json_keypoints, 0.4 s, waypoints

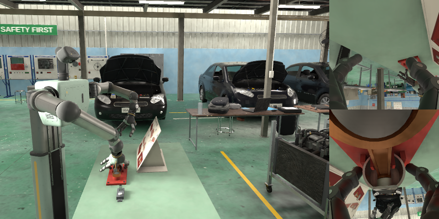R 422 -14 39, -28 54 -80, -90 -44 2, 71, tips 0 -45 145, 23 99 133, 0 44 147, -23 99 133. L 283 367 129, -5 -55 -84, 98 -19 7, 73, tips 0 46 145, 23 -99 132, 0 -45 147, -23 -100 132. Base. Camera 1170 -1341 684, -31 93 -19, 95 32 0
{"right": {"points": [455.2, -78.1, 134.7, 462.8, 6.4, 38.3, 380.7, -33.5, 40.1], "thumb": [0.0, -45.3, 145.2], "index": [23.0, 98.5, 132.6], "middle": [0.0, 43.7, 147.0], "ring": [-23.0, 98.5, 132.6]}, "left": {"points": [288.3, 432.1, 229.3, 328.5, 357.7, 132.2, 237.3, 375.7, 125.4], "thumb": [0.0, 46.3, 144.8], "index": [23.0, -99.3, 132.1], "middle": [0.0, -44.6, 146.5], "ring": [-23.0, -99.7, 131.8]}, "base": [0.0, 0.0, 0.000]}

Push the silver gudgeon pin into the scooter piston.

{"right": {"points": [454.8, -78.0, 139.5, 463.0, 6.2, 42.9, 381.1, -33.8, 44.2], "thumb": [0.0, -45.3, 144.9], "index": [23.0, 102.9, 128.9], "middle": [0.0, 43.9, 146.9], "ring": [-23.0, 102.9, 128.9]}, "left": {"points": [288.4, 431.4, 229.1, 328.5, 356.9, 132.0, 237.3, 375.0, 125.2], "thumb": [0.0, 45.5, 145.0], "index": [23.0, -103.3, 128.1], "middle": [0.0, -44.7, 146.4], "ring": [-23.0, -103.6, 127.8]}, "base": [0.1, -0.1, -0.001]}
